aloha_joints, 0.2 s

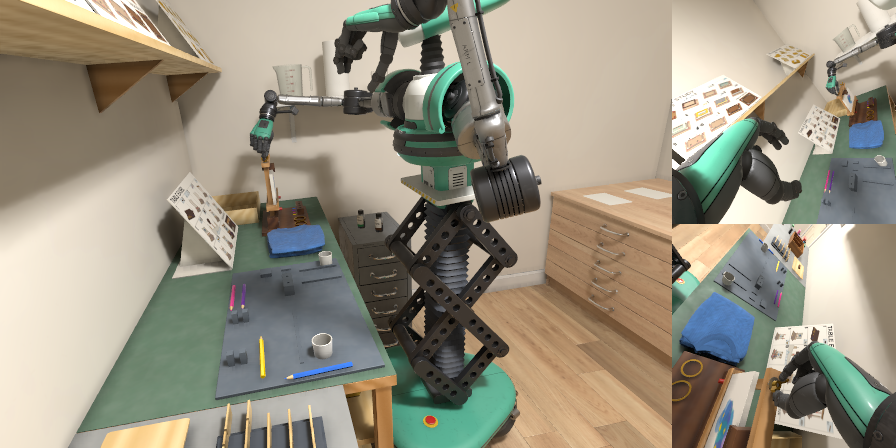R joints 84 78 -74 73 114 -79 -81, 488 -494 1070, 16 -17 -97, 34 93 -11, 7, tips 14 31 124, 16 62 125, 7 44 74, -10 40 66, -21 39 60. L joints 29 58 41 121 117 -99 -8, 300 303 1326, 30 -40 -87, -51 71 -50, 57, tips 15 -11 124, 23 -83 126, 6 -82 126, -10 -40 66, -21 -39 59. Torso joints 321. Base. Camera 488 1039 1315, -16 -93 -34, -98 19 -8
[0.514, 1.007, 0.715, 2.106, 2.039, -1.720, -0.135, 0.59, 0.015, -0.011, 0.124, 0.023, -0.083, 0.126, 0.006, -0.082, 0.126, -0.010, -0.040, 0.066, -0.021, -0.039, 0.059, 1.472, 1.362, -1.289, 1.272, 1.984, -1.382, -1.422, 0.07, 0.014, 0.031, 0.124, 0.016, 0.062, 0.125, 0.007, 0.044, 0.074, -0.010, 0.040, 0.066, -0.021, 0.039, 0.060, 0.321, 0.000, 0.000, 0.000]

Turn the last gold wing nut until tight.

[0.514, 1.007, 0.713, 2.105, 2.037, -1.719, -0.137, 0.59, 0.015, -0.011, 0.124, 0.023, -0.083, 0.126, 0.006, -0.082, 0.126, -0.010, -0.040, 0.066, -0.021, -0.040, 0.059, 1.454, 1.448, -1.291, 1.450, 1.820, -1.184, -0.845, 0.06, 0.015, 0.032, 0.124, 0.015, 0.061, 0.126, 0.007, 0.044, 0.074, -0.010, 0.040, 0.066, -0.021, 0.040, 0.060, 0.321, 0.000, 0.000, 0.000]
